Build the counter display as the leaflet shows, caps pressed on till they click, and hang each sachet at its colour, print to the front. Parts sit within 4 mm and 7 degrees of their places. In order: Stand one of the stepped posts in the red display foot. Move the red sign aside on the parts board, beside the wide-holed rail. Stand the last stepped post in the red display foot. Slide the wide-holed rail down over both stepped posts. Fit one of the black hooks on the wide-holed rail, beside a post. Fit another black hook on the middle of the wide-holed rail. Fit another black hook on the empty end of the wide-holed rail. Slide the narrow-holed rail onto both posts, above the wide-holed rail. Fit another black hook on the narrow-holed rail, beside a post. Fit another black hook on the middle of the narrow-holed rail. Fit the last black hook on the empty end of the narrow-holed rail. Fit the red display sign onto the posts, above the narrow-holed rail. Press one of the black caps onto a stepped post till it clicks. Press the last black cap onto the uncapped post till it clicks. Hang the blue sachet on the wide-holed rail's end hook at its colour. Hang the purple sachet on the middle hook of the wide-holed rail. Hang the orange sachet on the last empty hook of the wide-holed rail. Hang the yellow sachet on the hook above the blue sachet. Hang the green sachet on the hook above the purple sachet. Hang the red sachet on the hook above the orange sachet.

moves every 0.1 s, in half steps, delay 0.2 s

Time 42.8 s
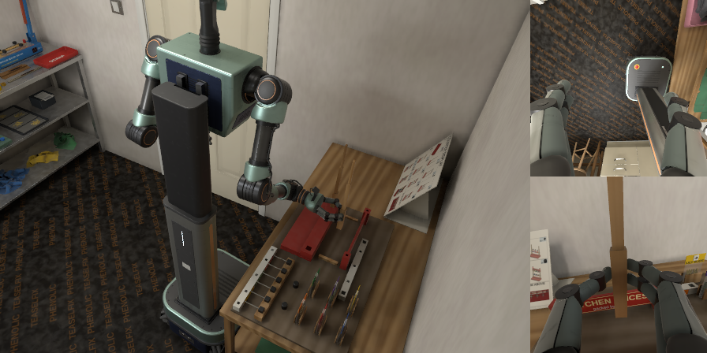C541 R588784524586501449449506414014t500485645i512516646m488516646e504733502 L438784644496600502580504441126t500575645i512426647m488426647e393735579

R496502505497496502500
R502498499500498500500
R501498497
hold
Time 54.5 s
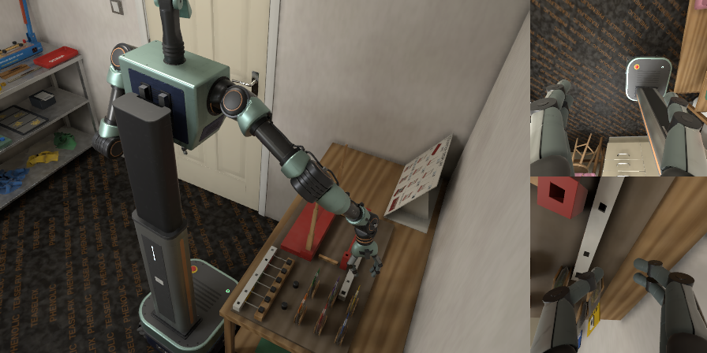C541 R607805472517597480599484505042t500470646i512529647m488529647e544692468 L412784625496600502580504441126t500575645i512426647m488426647e367735560

R497498499500500500500
hold
R497498502503504501500
R489500513511520503500
R482504525520538506500
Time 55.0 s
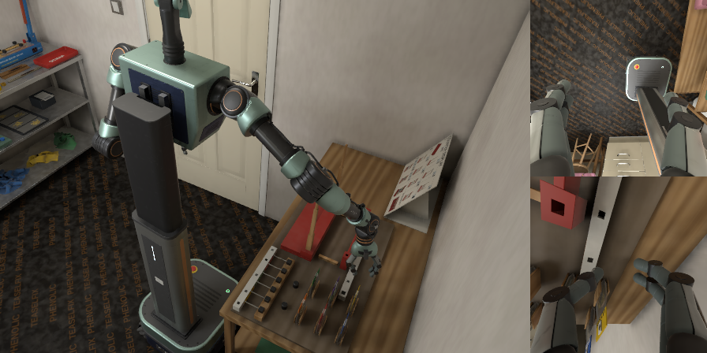C541 R606806473514598483599485495042t500470646i512529647m488529647e543693468 L412784625496600502580504441126t500575645i512426647m488426647e367735560

R477506528522546510500
R473506526521546511500
R476504522516536511500
R481504514512522509500
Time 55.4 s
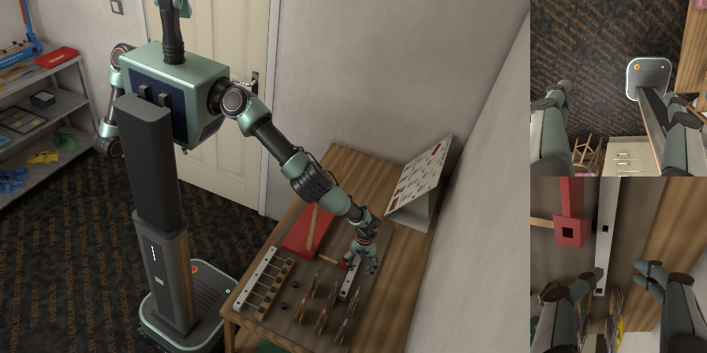C541 R603807477507599492595491472042t500470646i512529647m488529647e543693468 L412784625496600502580504441126t500575645i512426647m488426647e367735560

R490506506507512503500
R494510501
R498508501500500500500
hold
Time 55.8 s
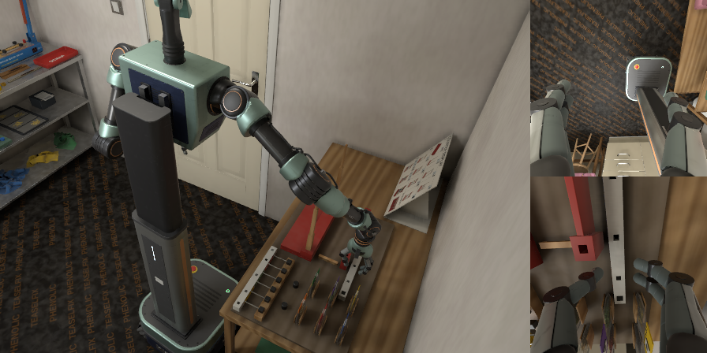C541 R600809480501600500589500454042t500470646i512529647m488529647e543695468 L412784625496600502580504441126t500575645i512426647m488426647e367735560

hold
R498498501
hold
hold
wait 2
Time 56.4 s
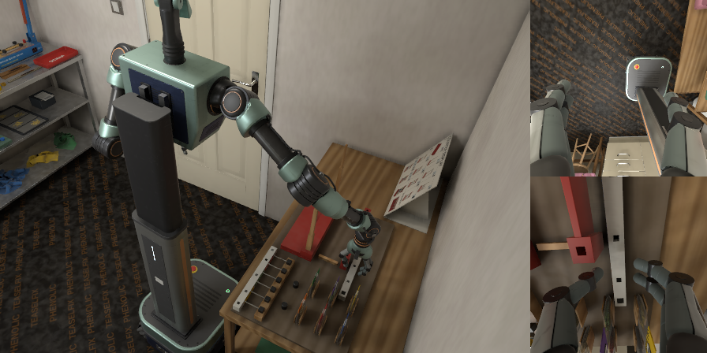C541 R600810480500600500589500454042t500470646i512529647m488529647e542697469 L412784625496600502580504441126t500575645i512426647m488426647e367735560

R496496500
hold
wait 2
R498520501
R498542504498500501500
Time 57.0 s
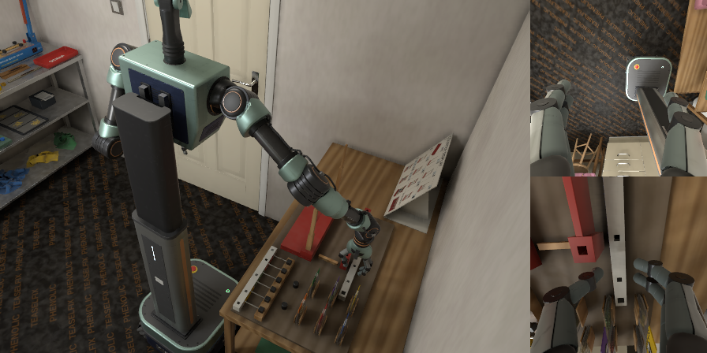C541 R599810480501600501589500454042t500470646i512529647m488529647e542697469 L412784625496600502580504441126t500575645i512426647m488426647e367735560

R496552505
R498542504
R497532502
R498518501
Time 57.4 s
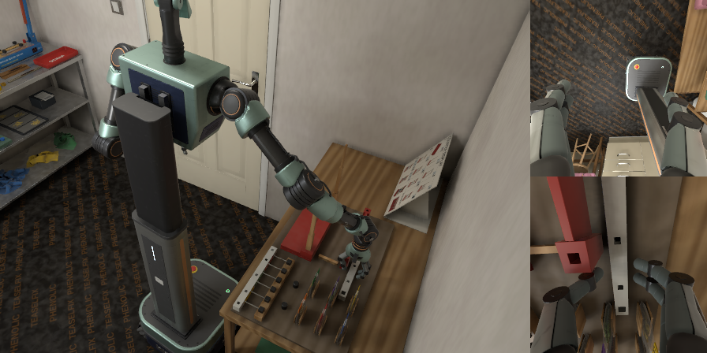C541 R599817481500600500589500454042t500470646i512529647m488529647e539706473 L412784625496600502580504441126t500575645i512426647m488426647e367735560

R497508499
hold
hold
Rt500505500i500496500m500495500
